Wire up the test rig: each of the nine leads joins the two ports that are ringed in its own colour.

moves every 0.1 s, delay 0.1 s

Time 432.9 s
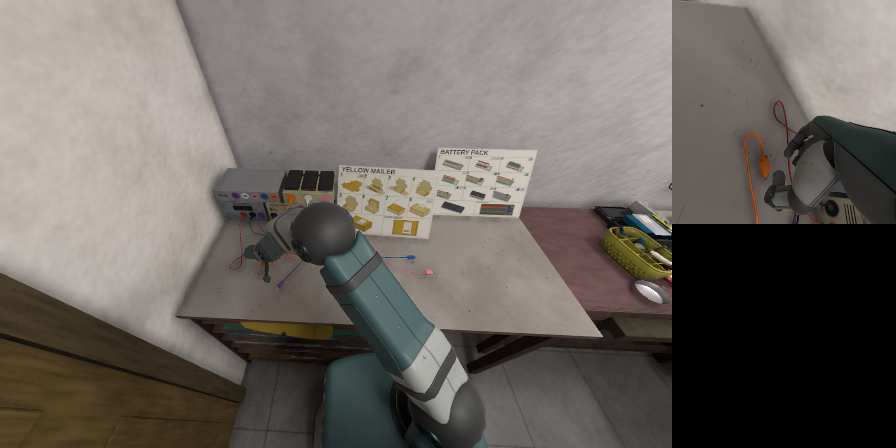C548 R431685371511591539404499528013t517527606i517567607m506543574e496569305

R500516499t500504500i500495501
R500510500
R501506501t500504500
Rt500503500i501494500
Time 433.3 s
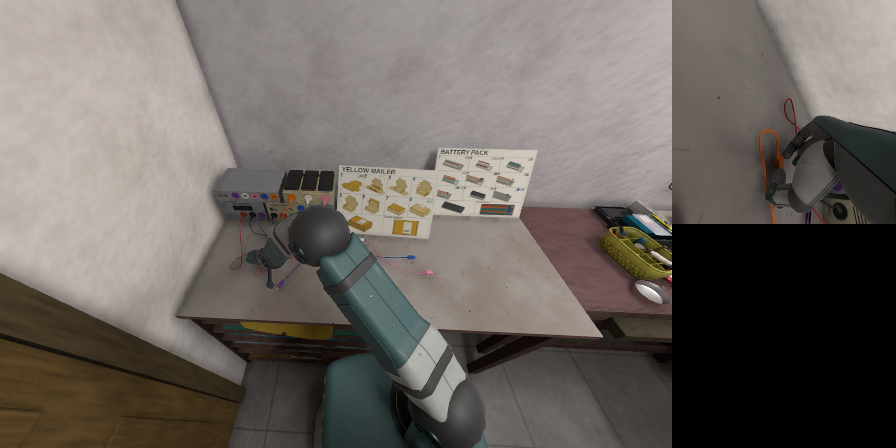C548 R431691370509591541404498527008t517530607i518563608m506543574e494572306

Ri501494500
R500500501t500502500i501494500
Rt501504497i501494496m500500499
Rt501512493i502489492m500500497
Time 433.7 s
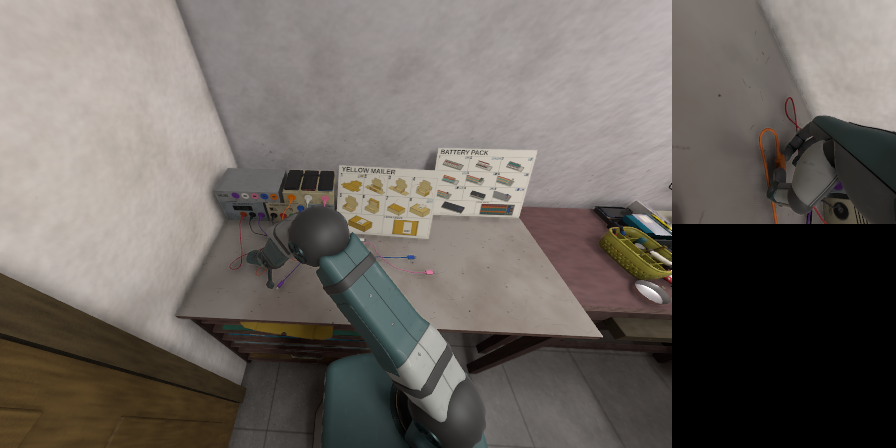C548 R431691371509591541404498527005t517531607i518559609m506543574e494573307

R501500500t502518489i503484488
Rt502517490m500500497
Rt502519489i504481488m500500497
Rm500500497
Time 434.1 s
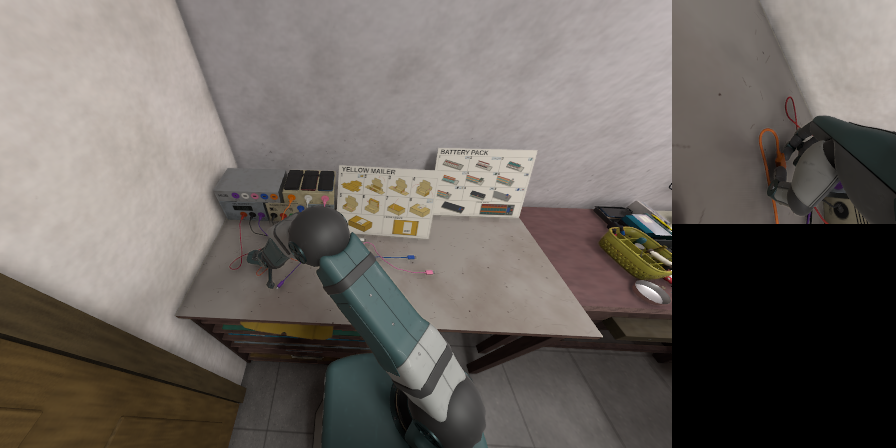C548 R431691371510591541404498527004t518532606i520559608m506544571e494573307

Rm500500497
hold
R500498501t502518489i504482488m500500497
R500491501
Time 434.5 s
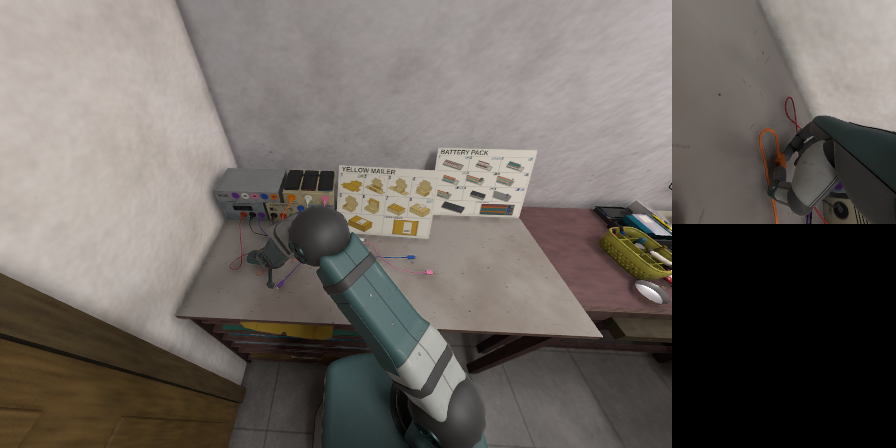C548 R431691371510591541404498527004t518532607i518559608m506544567e494573307

R500481503501499500500t502517490i504483490m500500497
R501467510504498500500m500501497
R503458520508496499500
R504458533513494498500
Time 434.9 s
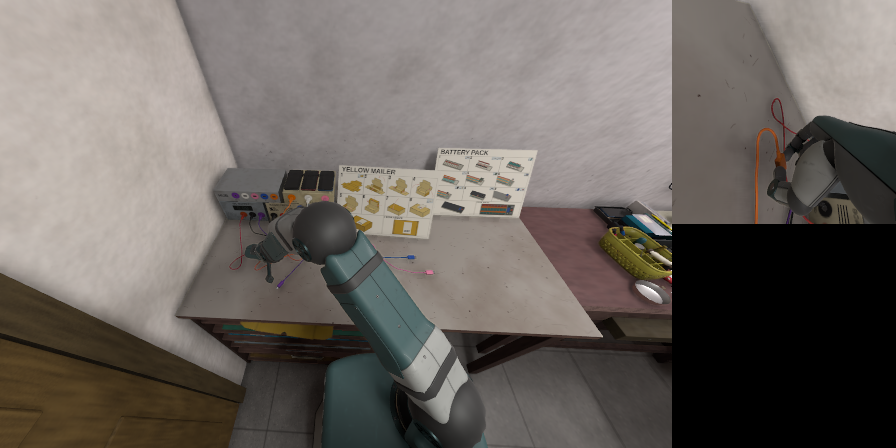C548 R431681374509589544403497525004t518532607i518559609m506544564e496569305

R505463542517493497500
R506467547519493496500
R506468549520493495500
R506468549521493494500
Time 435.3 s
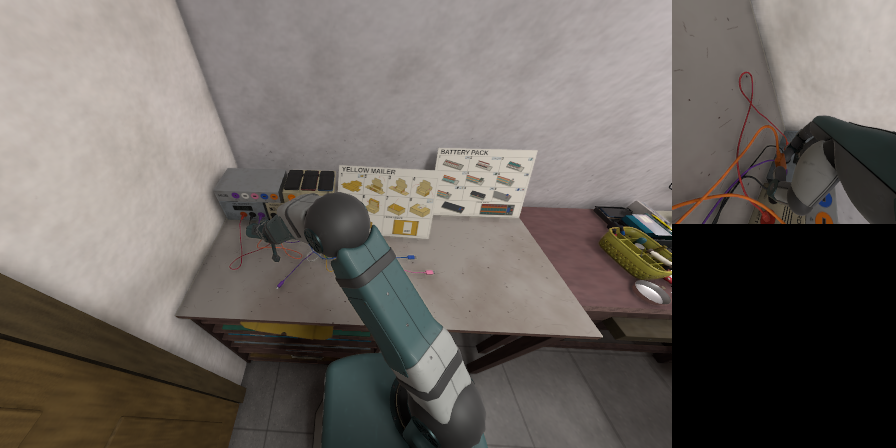C548 R433666391508576565401497515004t518532607i518559609m506545563e501565306

R506472550520494494500
R506482551516497495500
R505493548511500497500
R503501536
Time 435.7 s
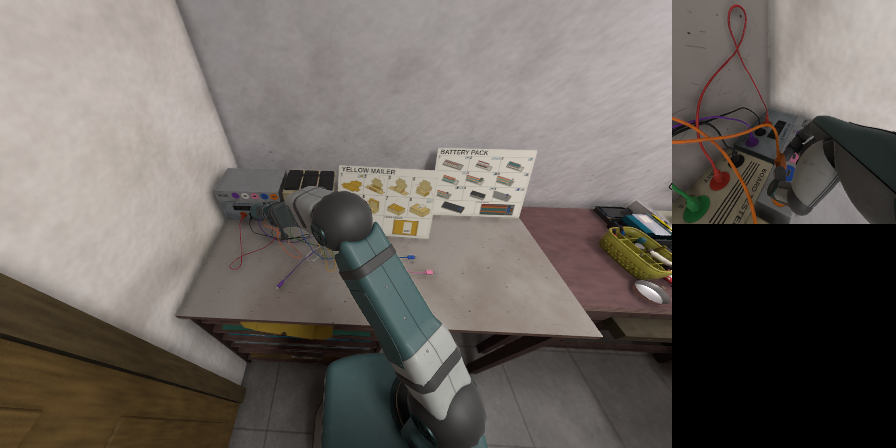C548 R435656412508557582400502508004t518532607i518559609m506545563e503569311

R501503522502501500500
R501502510
hold
R501500500500500500500
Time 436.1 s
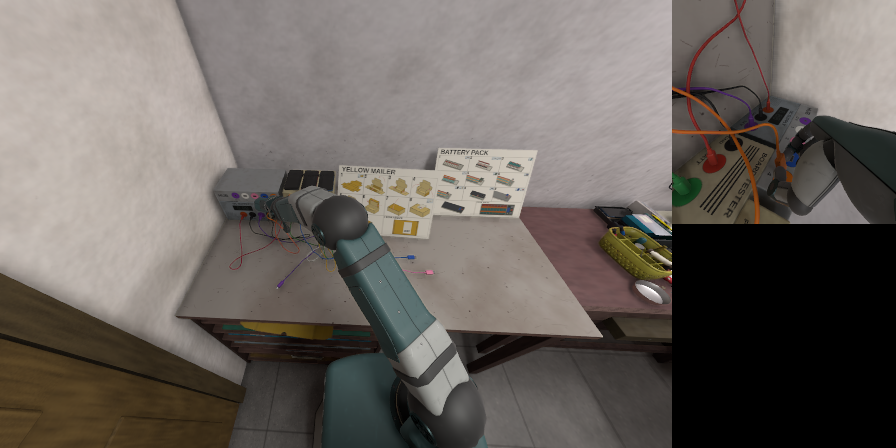C548 R436656420510555583401503510004t518532607i518559609m506545563e503575316

hold
hold
R500499502498499495500
R500498504496497491500
R500498505496498492500
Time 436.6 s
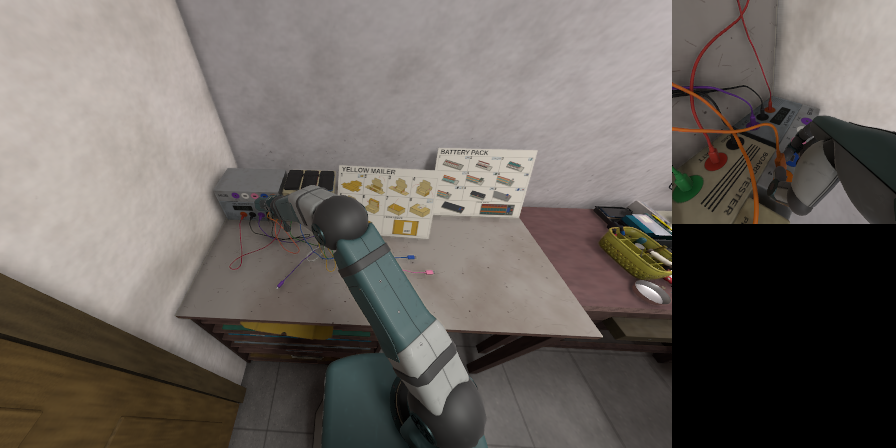C548 R436656421511555583401505509004t518532607i518559609m506545563e503575316

R500499505498499495500
R500500505
R500500504
R500500503
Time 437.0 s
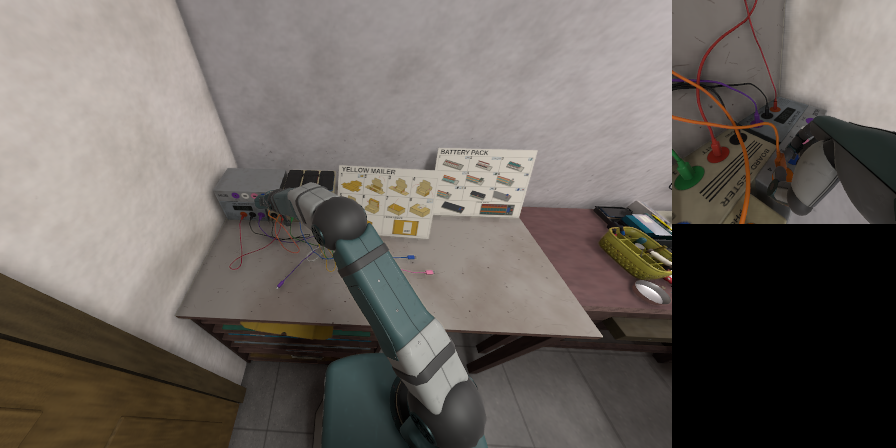C548 R436656423513557581401514507004t518532607i518559609m506545563e502577317

R500500502
hold
hold
R500499501t501515491i503485491
R500498501t501514492i503486492
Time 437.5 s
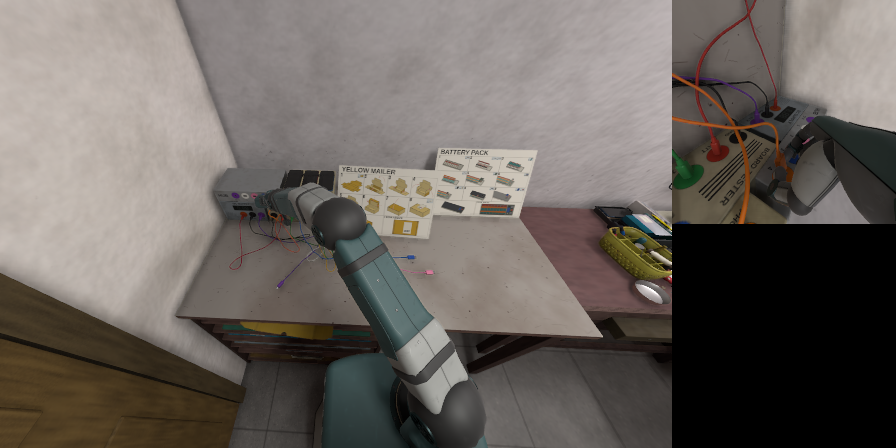C548 R436656424514557581401514507004t518532607i518559609m506545563e502578318

R500497501t501512493i503487493
R500496501i502488494
R500496501t500511494i501489494
R500497501t500510494i498490494
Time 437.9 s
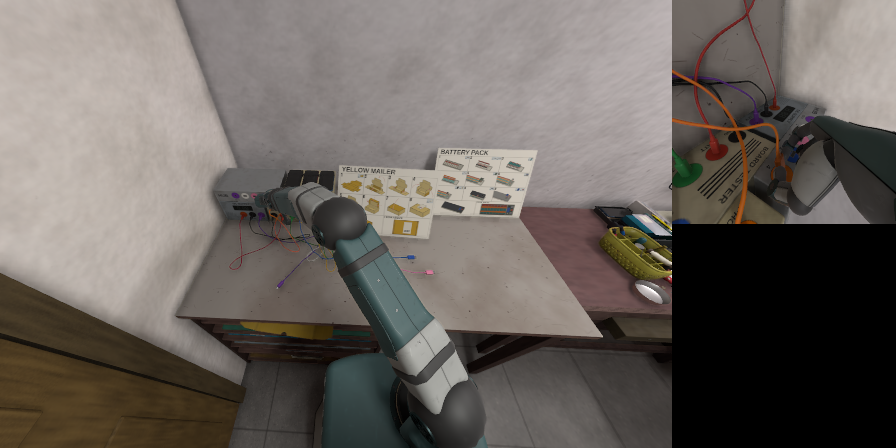C548 R436655424514557581401514507004t518533607i522558609m506545563e502577318

R500497502501500501500t501509495
R500498502503500502500
R501499503504500503500i501490495
R501499503504500503500i502490495
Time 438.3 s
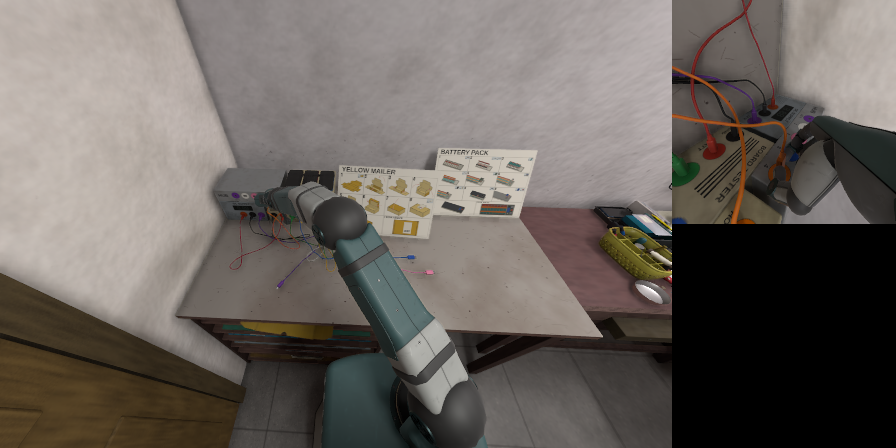C548 R436654424513556582401512507004t519532607i518559609m506545563e503577317

Rt499509495
hold
hold
R501500504
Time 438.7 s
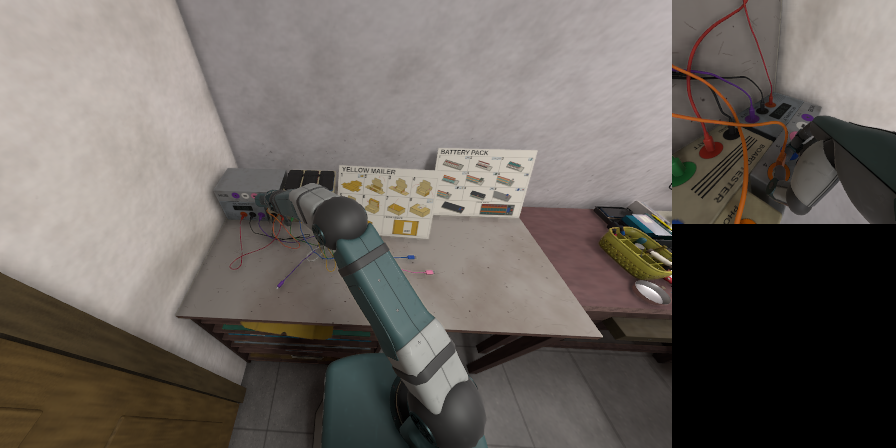C548 R436654425512553584401510508004t520532607i518559609m506545563e503577318

R501500506t499514492i502486492
R501501507t500518489i504482489
R501502507500501500500t500519489i501481488
R501503508
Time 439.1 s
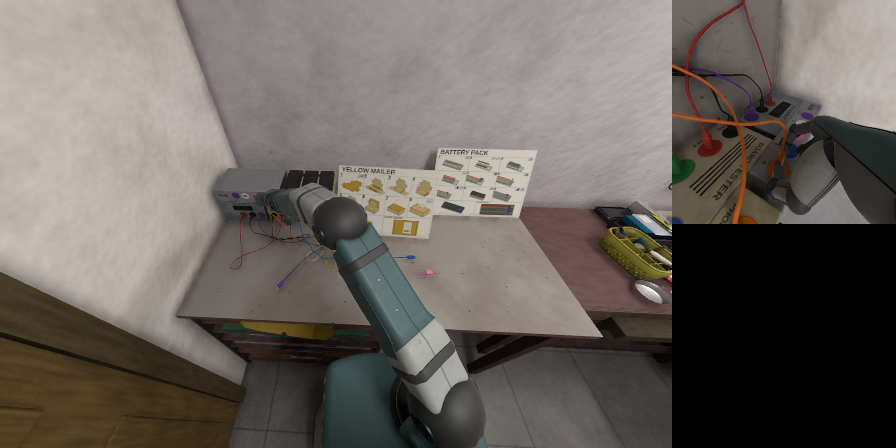C548 R436654426512553584401510508004t520532606i525559609m506545563e503578318

R500501510
hold
hold
R501502506
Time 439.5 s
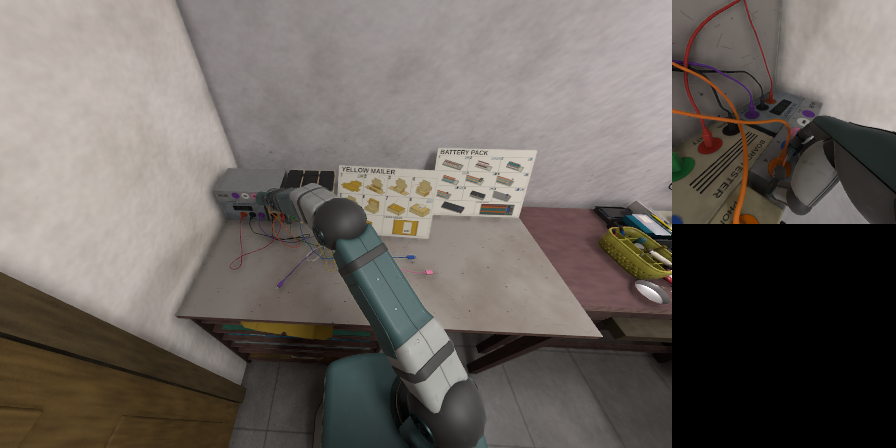C548 R436654427513553584401510509004t519533607i518559609m506545563e502579319

R501502507
hold
hold
R501502505t500515493i503485492
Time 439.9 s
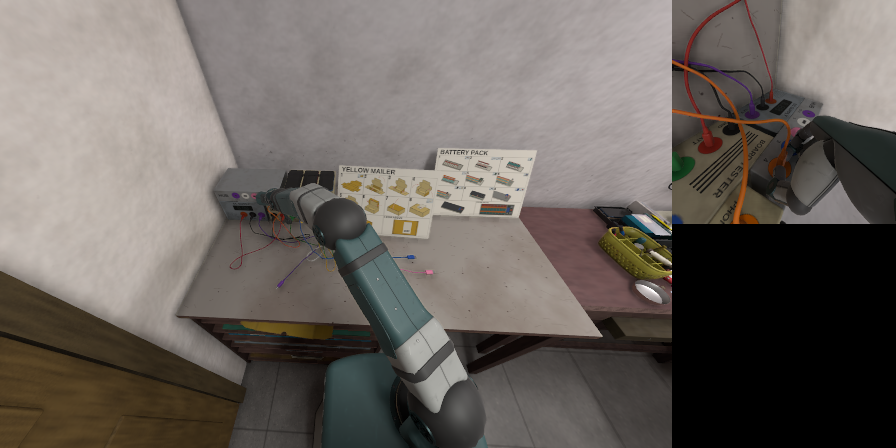C548 R436654428513553584401510509004t519532606i519559608m506545563e502579319

R501502503t500505498i501494498
R501502502t500499500i500501500
R501501500t500497500i500503500
R501498493t500494500i500505500
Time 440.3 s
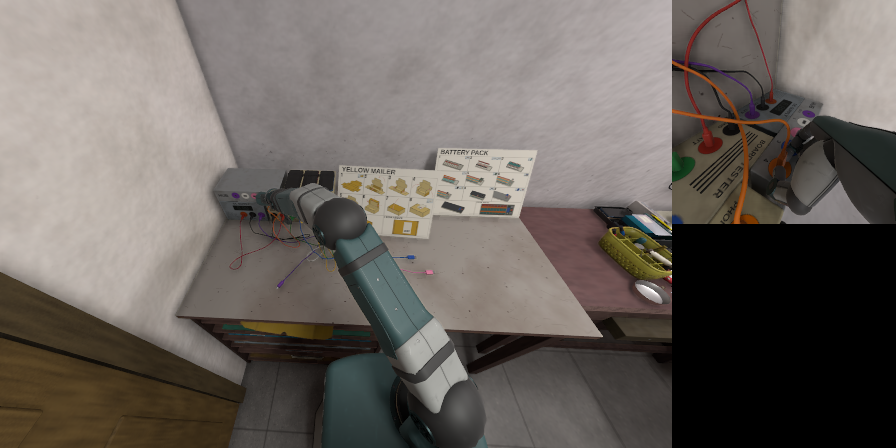C548 R437654427512553584401510509005t519532607i518559608m506545563e503579319

R503494485499500502500t500498500i500503500m500499503
R515487475495504507500t499494501i499507500m500499505
R530483470491510511500t498497500i499505499m500499507
R546486473488515515500m500500506
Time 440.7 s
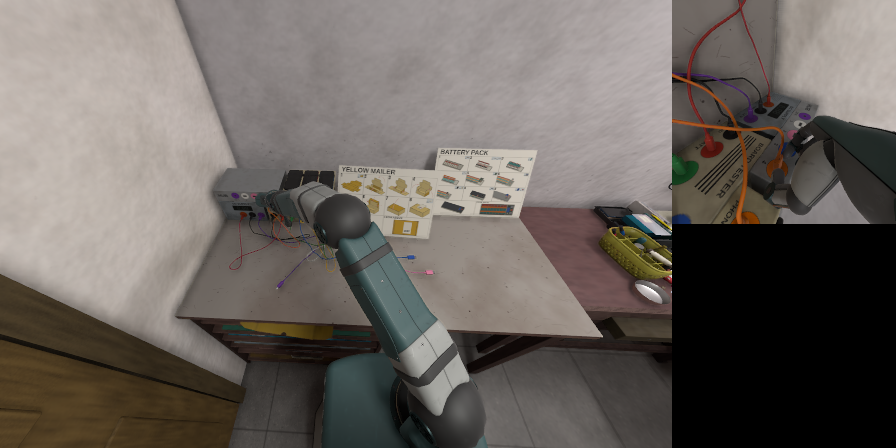C548 R439652421512555582401506510012t519528607i518566609m506544565e505572315

R556494479487518516500m500500506
R560502483487519515500
R562506483488519514500
R562509482488518512500m500500501
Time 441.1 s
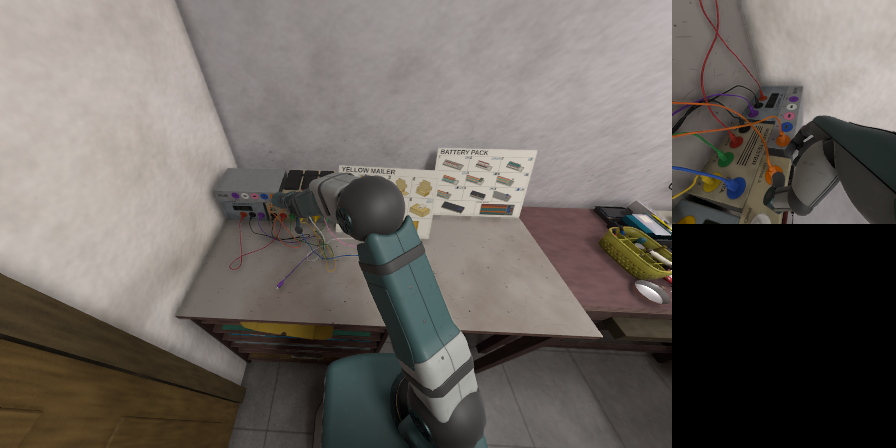C548 R456649412515569571405490529016t517525607i517568608m506543572e515559308

R561511481489518511500
R561513482490518511500
R562514482490518510500
R562515482491518509500
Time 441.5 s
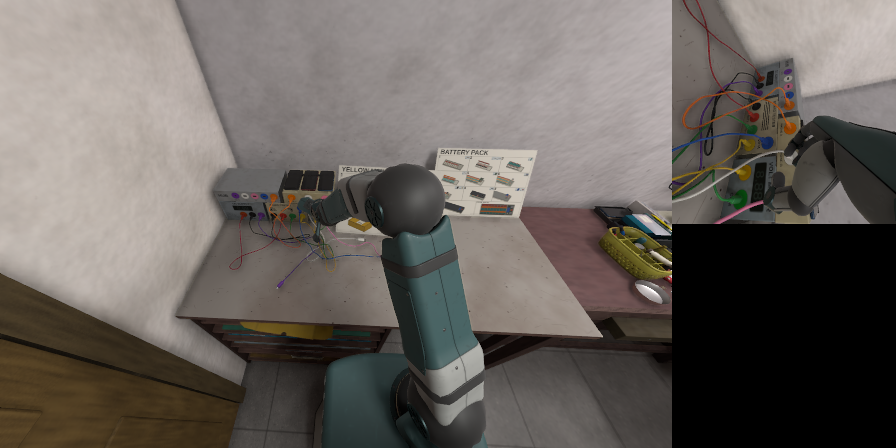C548 R483654402517583553420480557016t517525607i517569608m506543574e524552304

R561516483491518508500
R561516484492518507500
R562516486492518507500
R563517486492519506500
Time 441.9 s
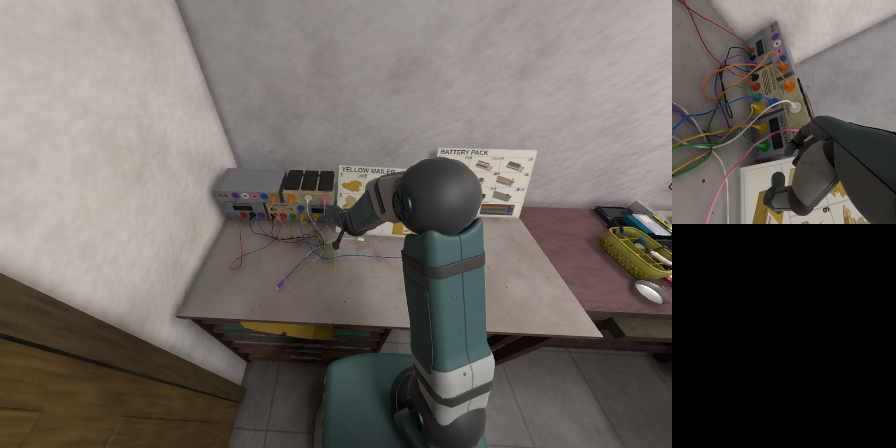C548 R506661394518591538440479577016t517525607i517569608m506543574e532548301

R563518486492519506500
R562518486493519505500
R562518487493519505500
R563518487493519505500
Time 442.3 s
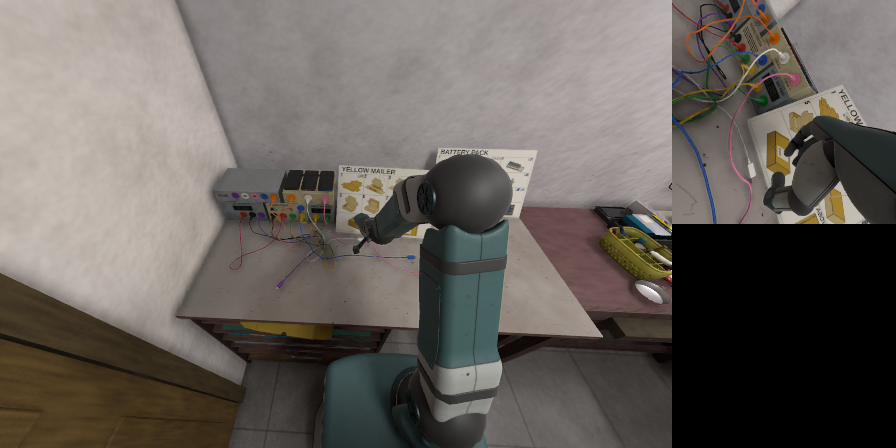C548 R528667389518595525461483590016t517525607i517569608m506543574e540548302

R563519487493519505500
R563519487494519505500
R563519487494519504500
R561518488494518504500
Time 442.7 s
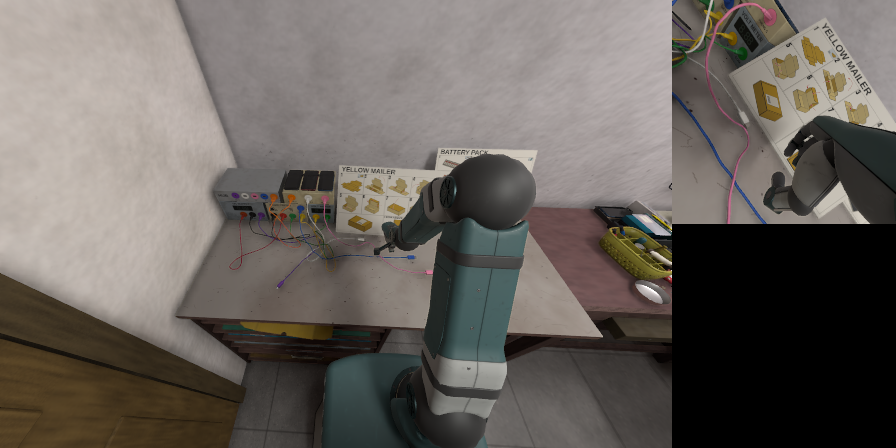C548 R554675382514598510491491599016t517525607i517569608m506543574e549549304

R557517489494517504500
R544513491496513503500
R531509494498509502500
R516504497
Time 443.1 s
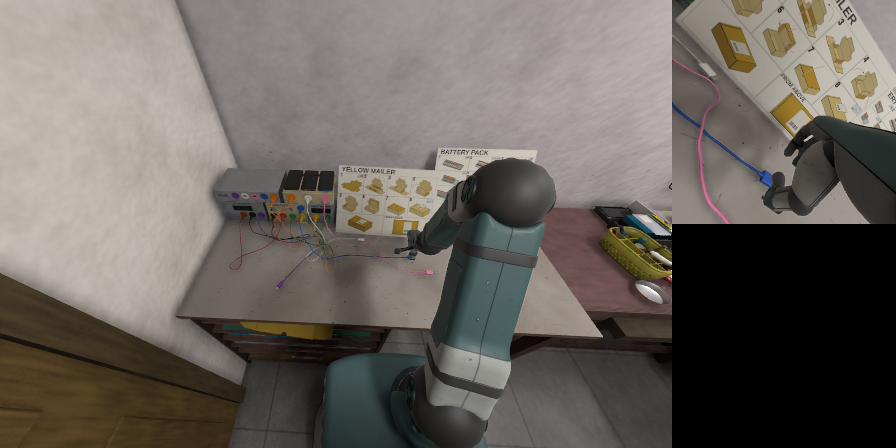C548 R575682377509600500515498599016t517525607i517569608m506543574e558552307

hold
hold
R501500500500500500500
R500501500
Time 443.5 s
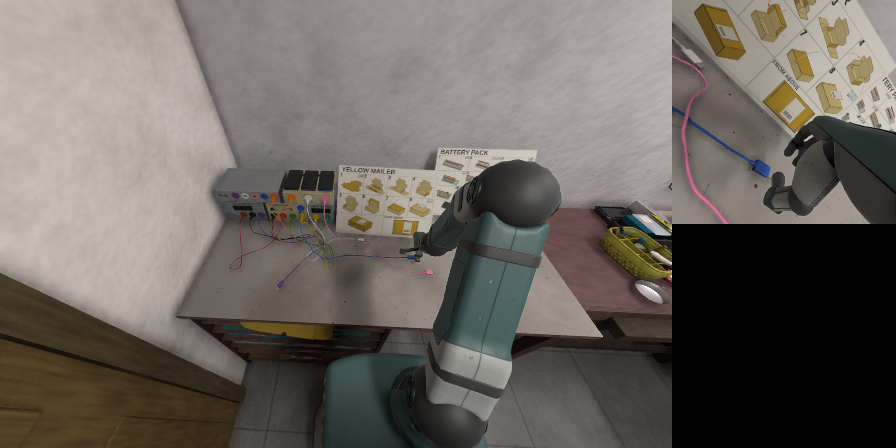C548 R579683376509600499518499598016t517525607i517569608m506543574e561553308

R496508500499499500500
R492516499
R494522499500499500500
R497523500t500505500i500495500
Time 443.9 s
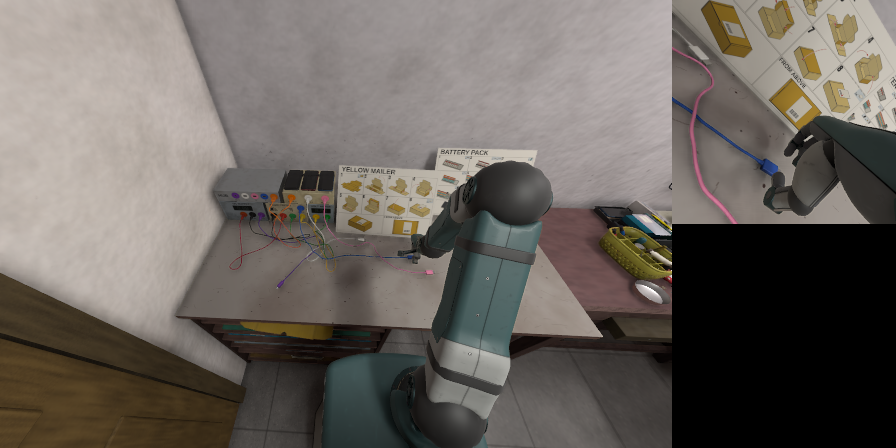C548 R577688376509600498517500599016t517525607i517569608m506543574e561555310

R500516500
R500507500
R501501500i500495500
Rt500502500
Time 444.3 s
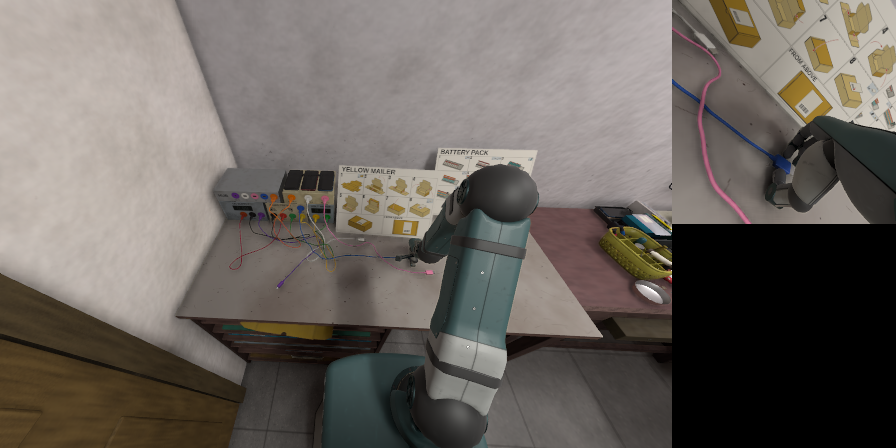C548 R577693376509600499517500599009t517529607i518564608m506543574e562559314

R501501500i500495500
Rt500503500i500495500
Rt500499500i500499500
Rt500502499i500498499m500500499
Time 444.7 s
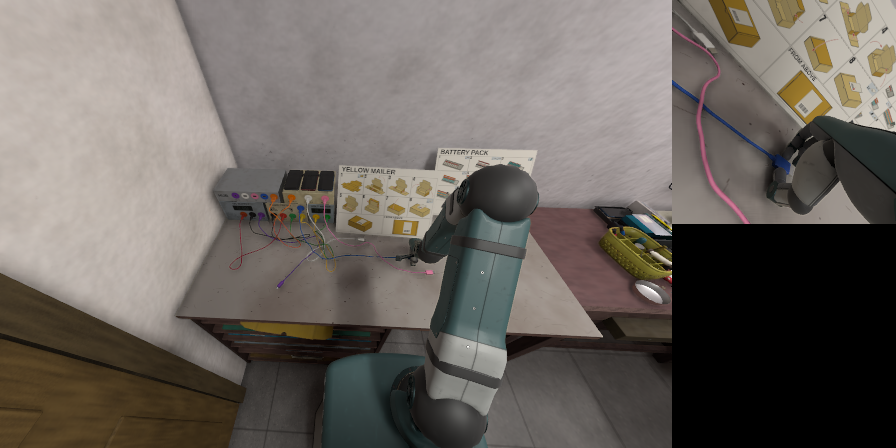C548 R577693376509600499517499599006t517531607i518560608m506543574e562559314

Rt501504497i501496497m500500497
Rt501506497i501495497
Rm500500497
R501500500500499499500i501494498m500500497
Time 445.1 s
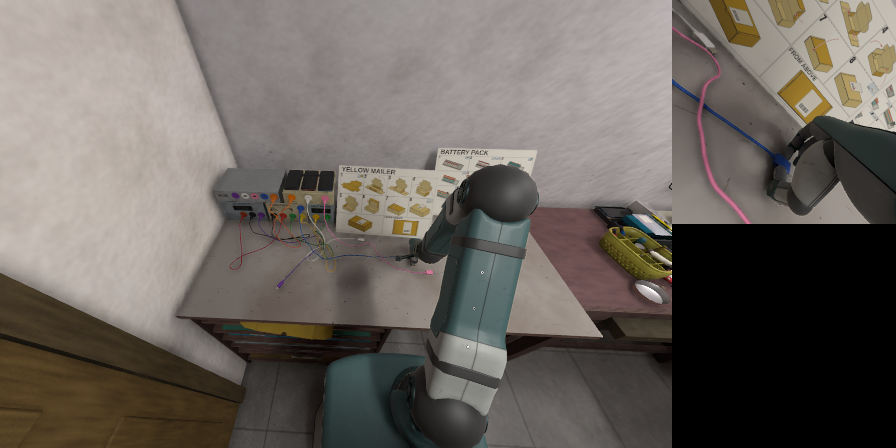C548 R577693376509600499517499599004t518532606i518560607m506543571e562559314

R500500500499495496500t500503499i501495498m500500497
R500499500499489492500i501495499m500500497
R499499500500483487500t499502499m500500497
R499500500502479483500i500496498m500500497
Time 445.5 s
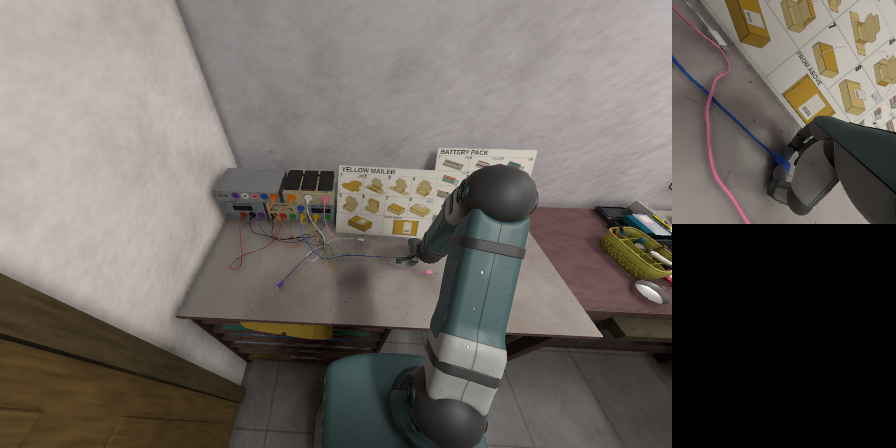C548 R578693376516599499507499600004t518533606i518560608m506543568e561559314

R499500500503478481500
R499500501504479480500t499501499m500501498
R499500500506480480500i501496498m500501499
R499500500508481479500m500501500
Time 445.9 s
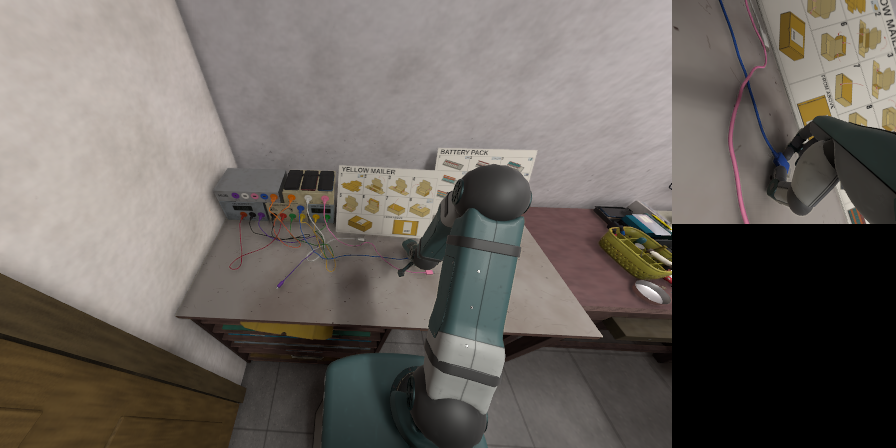C548 R578692377538592510480497598004t518533606i518560608m506544565e560560315

R499500499510482478500
R499501499510485479500m500500501
R499501499509489483500
R499501500507493488500
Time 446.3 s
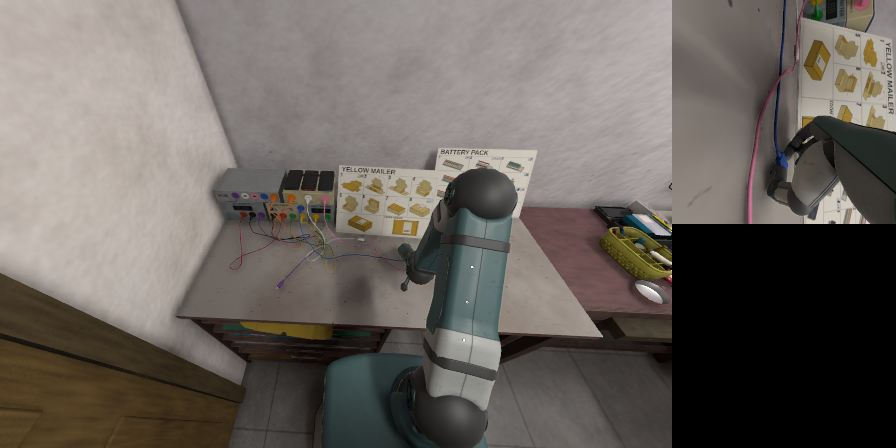C548 R578691377559572535453496588005t518533606i518560608m506544565e560564320

Rt500501500
R500500500502499498500m500500501
hold
hold
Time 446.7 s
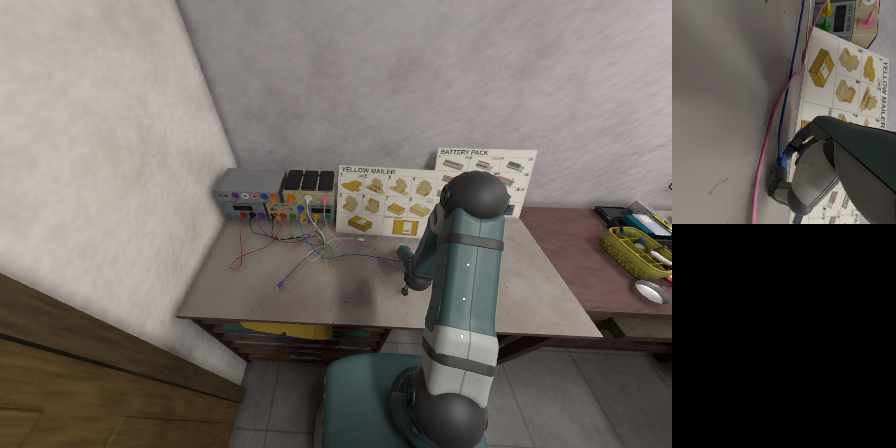C548 R578691378563566541449495586005t518533606i518560608m506544566e560567322

Rt500502499i501495498
Rt501507497i502490495
R499500500t501513493i503485491
R499499501t501515492i503484490m500500498
R498492501500499500500t501516492i503483490
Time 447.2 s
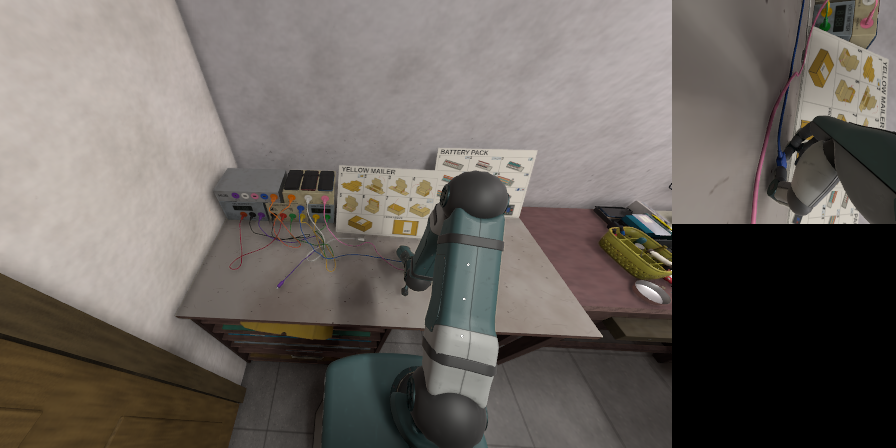C548 R578691378563566541449495586004t518533606i519560608m506544566e560567322

R494483501500498500500m500500497
R479473504499495500500
R463468508499491500500m500501499
R449470511498487499500
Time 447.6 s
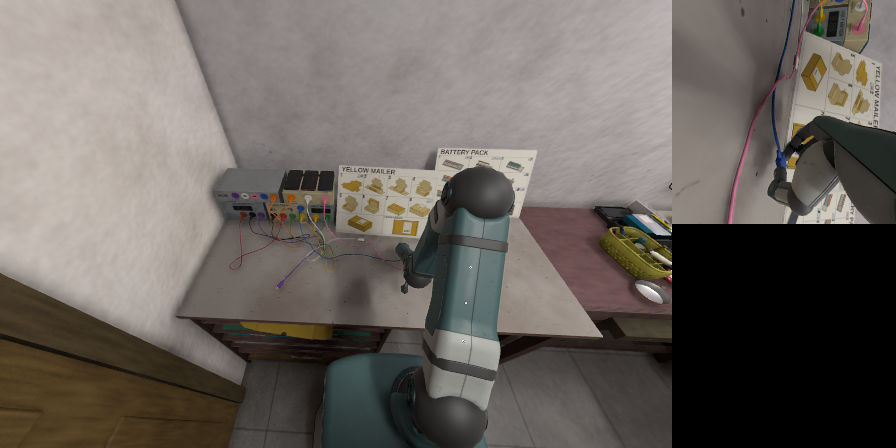C548 R576687378562566542447495585004t518532607i519559608m506544564e557562318

R441477512498485499500
R437483513498485499500
R435487513498485500500
R434488513498485499500
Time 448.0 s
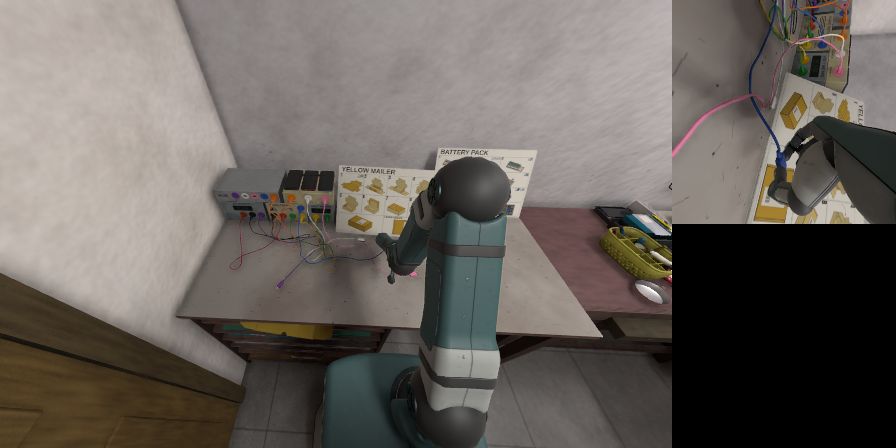C548 R553675384554566552431498572005t518532607i519559608m506545563e546553310

R434488513498485499500
R434488513499486499500
R433488513499486499500
R433488513498486499500
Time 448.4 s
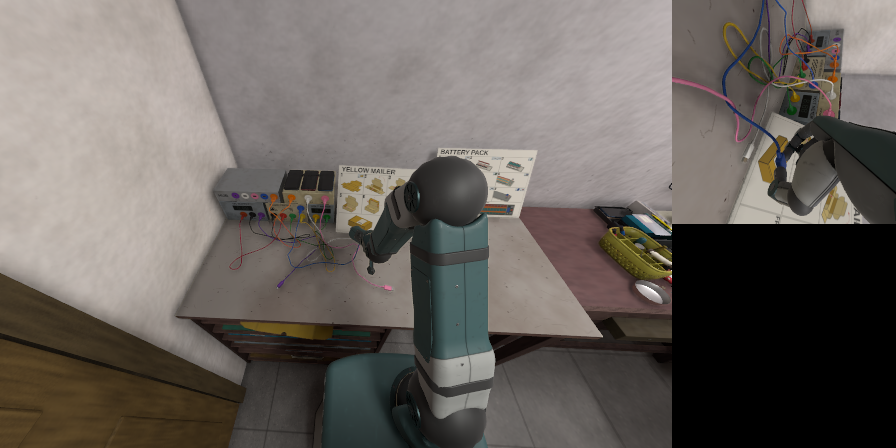C548 R530671389545567560419501559005t517532607i519559608m506545563e536551307

R433488513498487499500
R434488512499488499500
R433488512499488499500
R434488512499489499500
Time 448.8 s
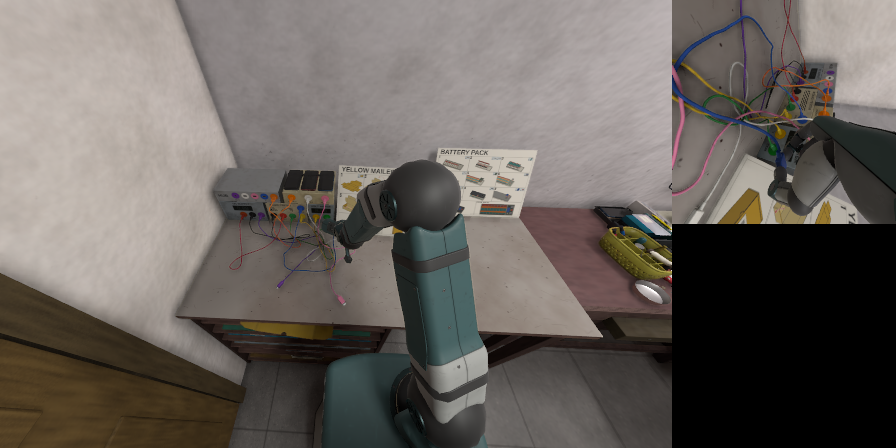C548 R500665395533567566409504541005t517532607i519559608m506545563e527552305

R434489512499489499500
R434488512499490499500
R434488512499490499500
R434487512499491499500
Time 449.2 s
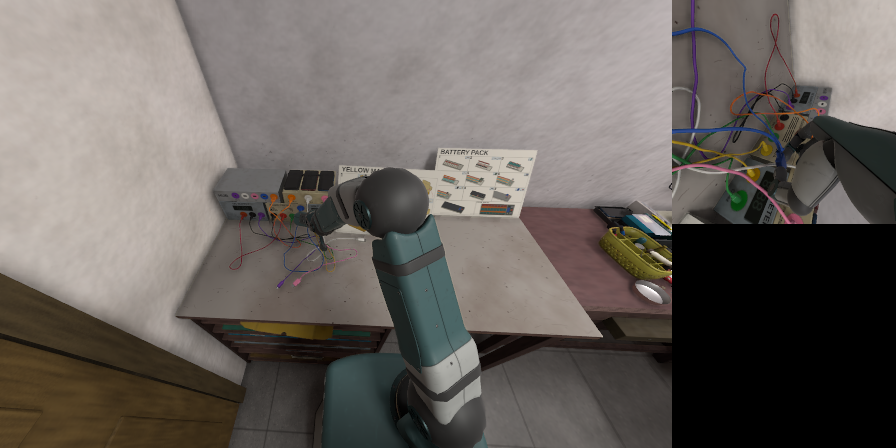C548 R474660401524568569404507527005t517532607i519559608m506545563e518556306

R434488512499491498500
R434489513499491498500
R436490516499492498500
R441494523499494499500
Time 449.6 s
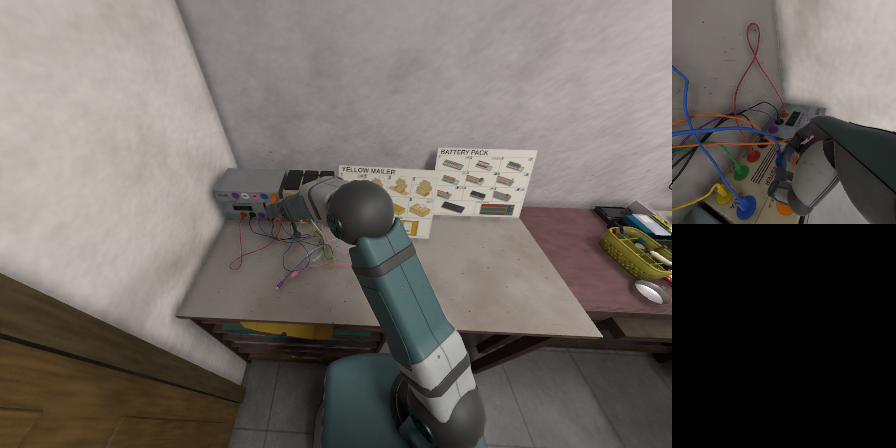C548 R448656407517569571402510514005t517532607i519559608m506545563e508563309

R449497529500496499500
R467502528500498500500
R484504522
R496503512501501501500
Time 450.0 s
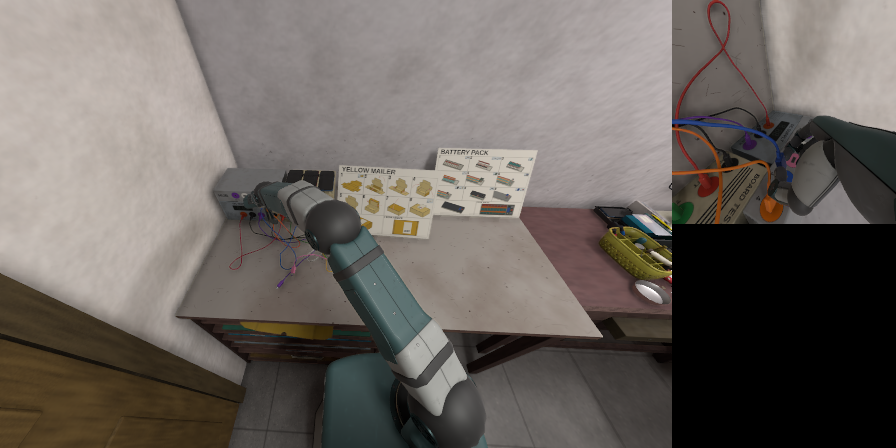C548 R428654417515569570401513508005t517532607i519559608m506545563e499579316

hold
hold
hold
R501500500500500500500
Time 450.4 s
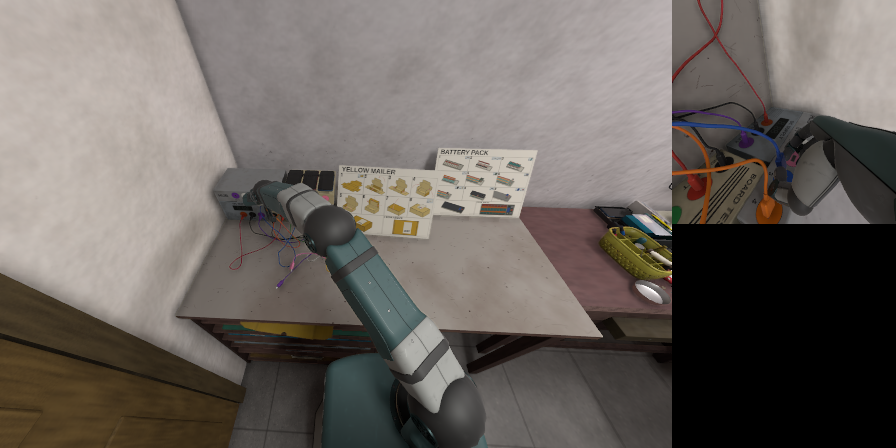C548 R426655420515569571401512509005t517532607i519559608m506545563e498583318

hold
hold
R499499504496503501500t503517491i503482488
R499499507492506502500t503518490i503482487
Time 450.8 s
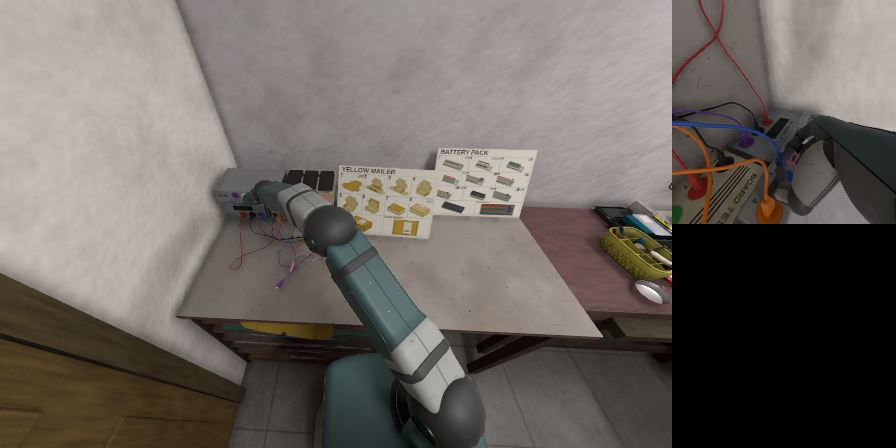C548 R426655420515569571401512509005t517532607i519559608m506545563e498583318

R499500508492506501500t503519490
R500500507495504501500
R500500505
R500500505499501500500
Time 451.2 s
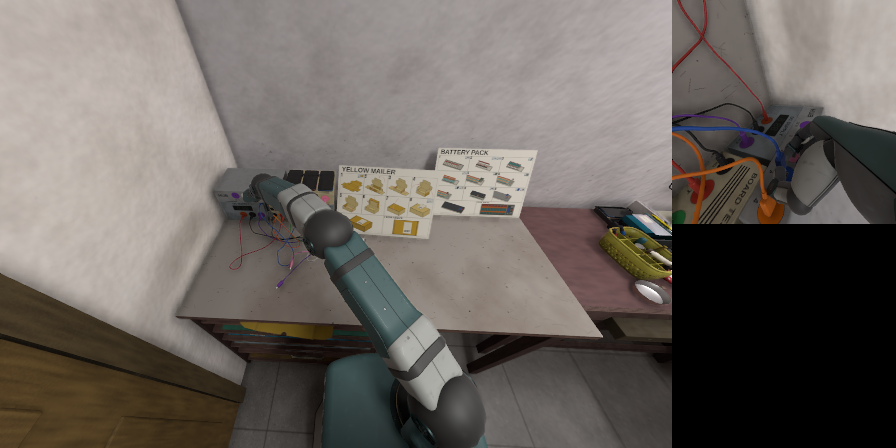C548 R426655423518576563402511515005t519532607i519559608m506545563e497588320

R500500504
R500500503
R500500502
R501500502500501501500
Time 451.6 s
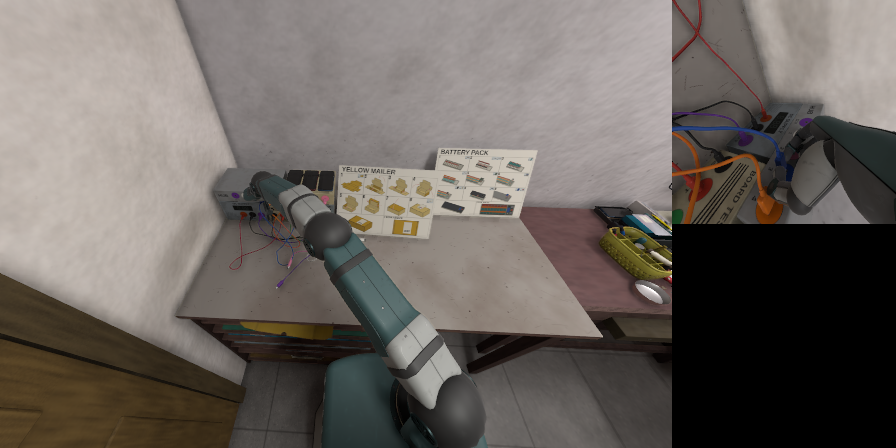C548 R426655424519576562402512515005t519532607i519559608m506545563e497591321

R501500503499503503500
R500500503498506506500
R500500504498507507500
R500500504498507507500
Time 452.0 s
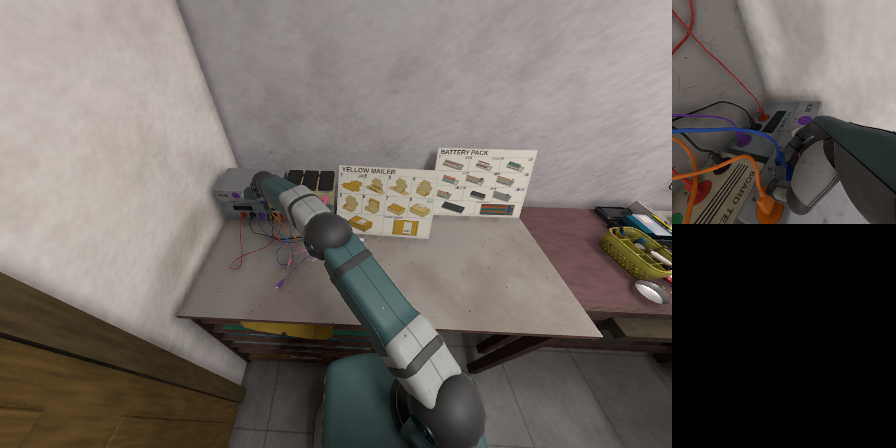C548 R426655425518577561402509518005t519532607i519559608m506545563e497592322

hold
R501501502499502502500
hold
hold
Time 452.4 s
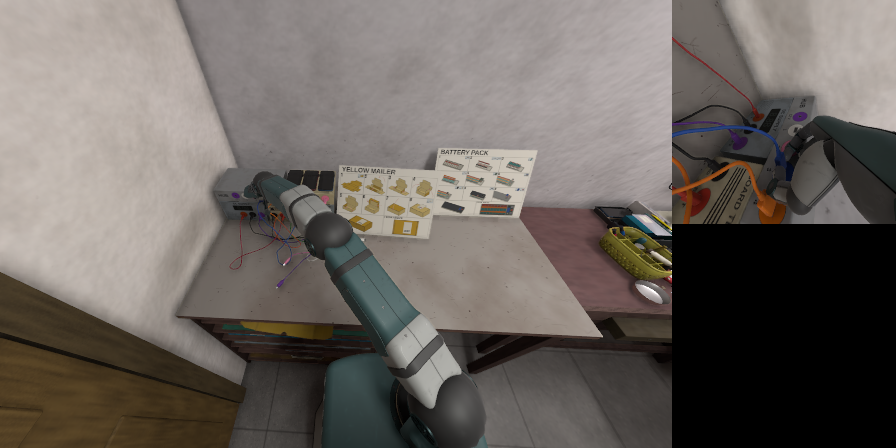C548 R426655426517580558403502525005t519532607i519559608m506545563e497592322

hold
hold
hold
R501501501503497498500t500515492i502485490m500500499
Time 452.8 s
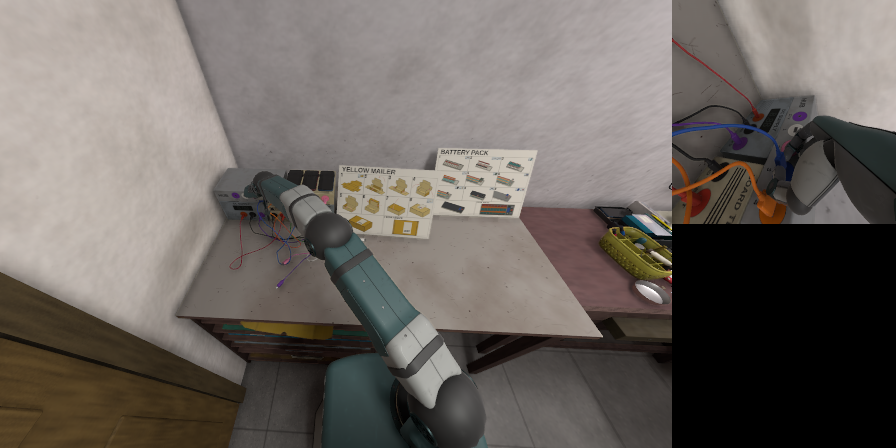C548 R426655426517580557403502525005t519532607i519559608m506545563e497592322

R502501502506494496500t500512494i502487492
R502500502507493494500t500509495i501489493
R502500501506492494500t499508497i499491495
R502500502506492493500t499507497i500492495
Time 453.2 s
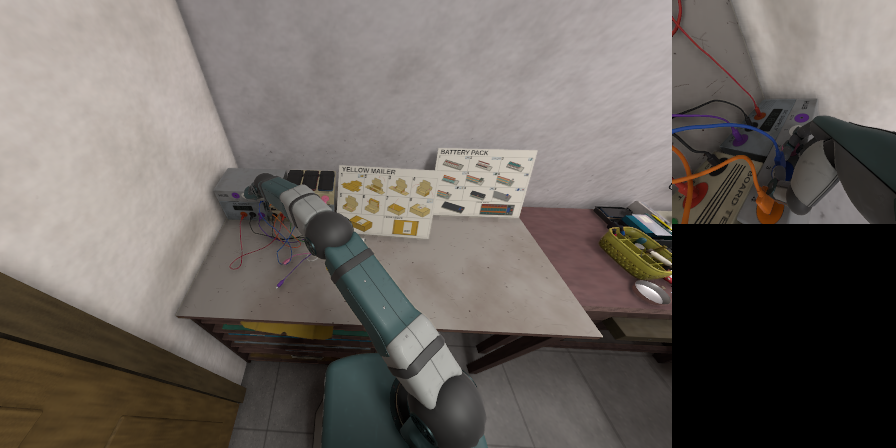C548 R426655426516576563402505519005t519532607i520559608m506545562e498590321

R503499502506493494500t499506498i501492496
R502499501504496496500t499505498i502493496
R502499501502498499500i501493497
Rt499504498
